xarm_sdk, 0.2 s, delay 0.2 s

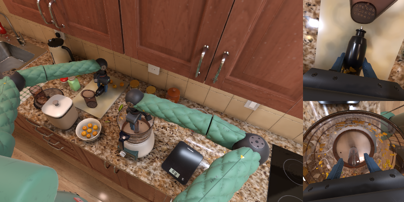R 604 10 226, 0 0 -100, -100 1 0, 62. L 845 429 46, -18 0 -98, 2 100 0, 48. Camera 150 -266 1092, 57 24 -79, 43 -90 3
right.set_servo_cartesian([604.0, 10.4, 226.3, 179.8, 0.1, -90.7])
right.set_gripper_position(483)
left.set_servo_cartesian([845.2, 428.6, 45.8, 180.0, -10.6, 178.7])
left.set_gripper_position(374)

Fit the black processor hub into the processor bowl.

right.set_servo_cartesian([602.4, 8.7, 319.8, 184.6, 6.4, -90.4])
right.set_gripper_position(635)
left.set_servo_cartesian([848.6, 375.4, 105.7, 180.3, -17.5, 185.8])
left.set_gripper_position(298)
